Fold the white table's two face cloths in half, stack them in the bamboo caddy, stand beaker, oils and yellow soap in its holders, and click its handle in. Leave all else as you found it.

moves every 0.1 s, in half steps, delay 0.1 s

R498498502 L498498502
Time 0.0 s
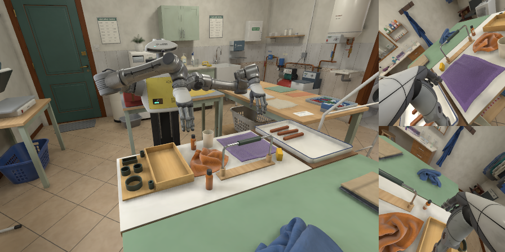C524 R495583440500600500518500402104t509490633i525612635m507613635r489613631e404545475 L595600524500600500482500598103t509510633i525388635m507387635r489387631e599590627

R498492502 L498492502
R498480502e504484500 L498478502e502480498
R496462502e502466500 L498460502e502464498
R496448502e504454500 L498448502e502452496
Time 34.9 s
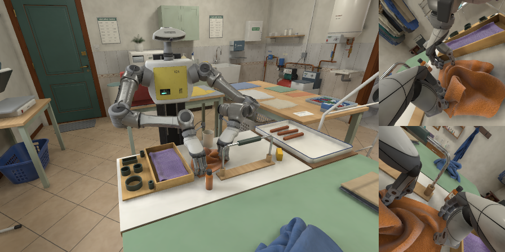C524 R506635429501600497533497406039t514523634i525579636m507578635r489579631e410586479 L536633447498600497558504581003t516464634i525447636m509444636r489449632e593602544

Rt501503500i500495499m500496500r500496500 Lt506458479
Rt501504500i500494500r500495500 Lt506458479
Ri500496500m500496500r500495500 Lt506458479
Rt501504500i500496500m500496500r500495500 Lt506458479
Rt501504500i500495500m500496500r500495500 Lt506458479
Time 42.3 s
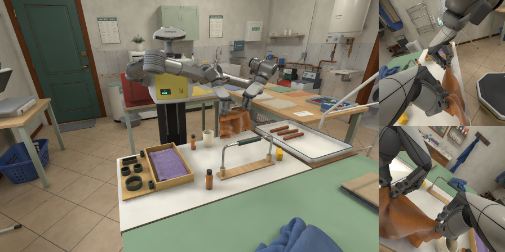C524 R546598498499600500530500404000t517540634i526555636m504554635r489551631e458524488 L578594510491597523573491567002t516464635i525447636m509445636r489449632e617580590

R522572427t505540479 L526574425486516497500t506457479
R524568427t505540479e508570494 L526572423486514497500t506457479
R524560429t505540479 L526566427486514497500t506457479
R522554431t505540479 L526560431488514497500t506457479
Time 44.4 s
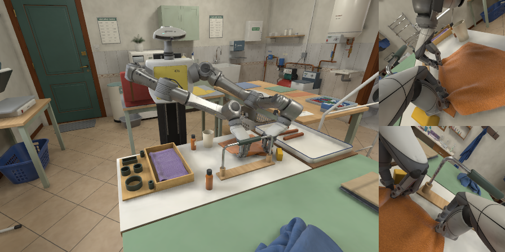C524 R561634453500600500530500404000t517540634i525555636m504554635r489553631e468558492 L595634463500600500590499543002t516464635i526446636m508444636r489446632e602596554

Rt497481500i500521499m502521500r500522500 Lt497515500i499479500m499484499r500483500
Rt497480500i499515498m501513499r500508498 Lt498515500i499483499m499486499r500491499
Rt498486499i499506499m501504499r500505499 Lt499505500i499494500m499494500r500496499
Rt499491500i500501500m500501500 Li500499500m500497500
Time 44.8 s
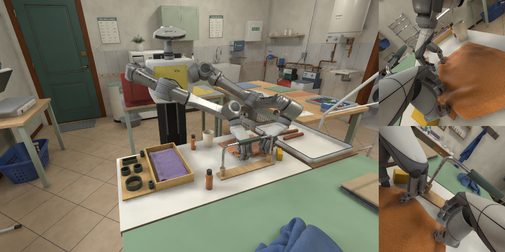C524 R561634453500600500529500404037t514524634i525577635m506578635r488578632e468558492 L595634463500600500590499543036t514476634i525423636m507425635r489423632e602596554

Rt499496500m500499500 Lt500499500i500502500
Rt500499501
Rt500502500i500499500 Lt500499500
Rt500503501 L498496500
R498490502t501504500
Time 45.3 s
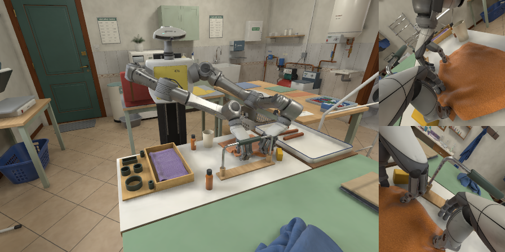C524 R561634453500600500529500404045t513517634i525578635m506578635r488578631e468558492 L595634463500600500590499543038t514477634i525422635m507422635r489422631e602596554

R498468502t501505500
R498448508500498500500t501505500
R500446528500492500500
R502458542500482500500 L498496504
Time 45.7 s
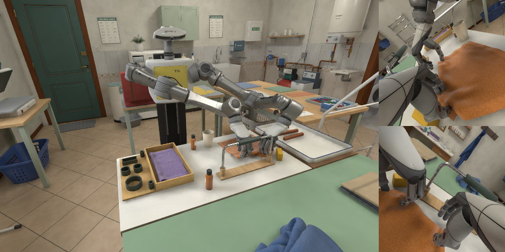C524 R561629453500600500530500405039t514522634i525578635m506578635r488578631e467555491 L596634462500600500590499543038t514476634i525422635m507422635r489422631e602595554

R502474538500472498500
R500488530500466498500e481484485
R500494528500462500500
R500494530500462500500
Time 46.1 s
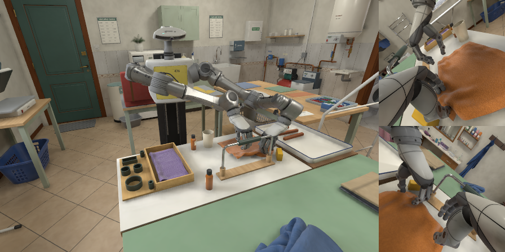C524 R562623461501600499546499411037t514524634i525578635m506578635r489578631e462549488 L596634463500600500590499543038t514476634i525422635m507422635r489422631e602595554

R502492532500462498500 L498498502
R500494534500462498500
R502496536500462498500
R502496538500462500500 L498490502
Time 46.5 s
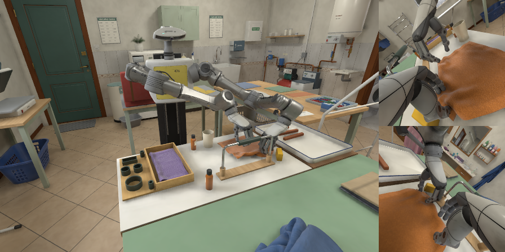C524 R563622467501600499569498427037t514524634i525578635m506578635r489578631e458548485 L596634463500600500590500543038t514476634i525422635m507422635r489422631e602596554

R502496540502462500500 L498466502
R502496540502464498500e494490496 L488444499500502502500
R502496540500464498500 L462436496498508504500
R502494538500462498500 L440444493498512504500
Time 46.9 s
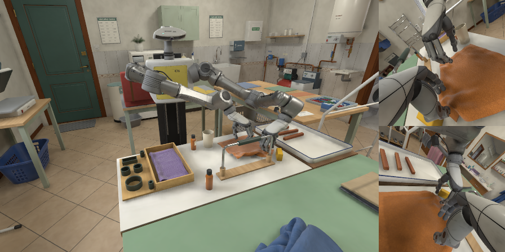C524 R564622475502600500586498449037t514524634i525578635m506578635r489578631e455546483 L595628462500600500591500542038t514476634i525422635m507422635r489422631e603593554

R502496540500462500500 L436464492498512504500
R502496538500462500500 L448482493500508504500
R504498540500462500500 L472492496500504502500
R504496540500464498500
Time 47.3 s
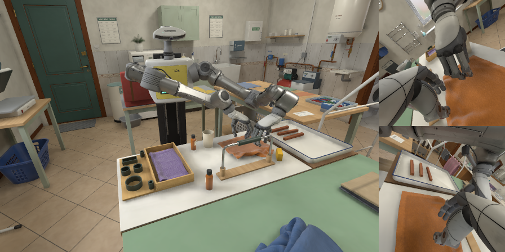C524 R565621483502600499597498474037t514524634i525578635m506578635r489578631e455543483 L583620461497600499593503535038t514476634i525422635m507422635r489422631e601593550

R502496542500464498500
R502496540500462500500e519476513
R502496540500462500500e521476515
R502494540500464500500e519488513
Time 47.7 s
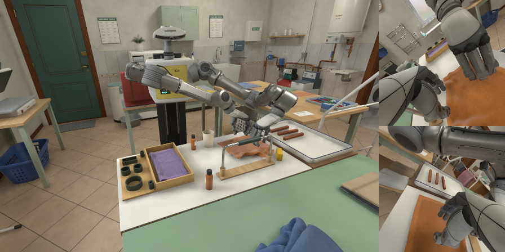C524 R566621491503600500600497501037t514524634i525578635m506578635r489578631e457540485 L583620460497600499594503535038t514476634i525422635m507422635r489422631e601593550

R502496538500464500500e516510509
R502496536500466500500e512528505
R500498530500474500500e510532503
R499498520500482500500e504524502
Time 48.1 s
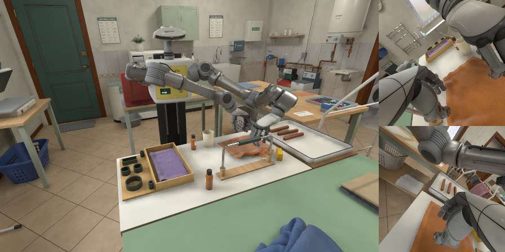C524 R568621498503600500596497527037t514524634i525578635m506578635r489578631e460539486 L583620460497600499594503535038t514476634i525422635m507422635r489422631e601593550

R497496510
hold
hold
hold
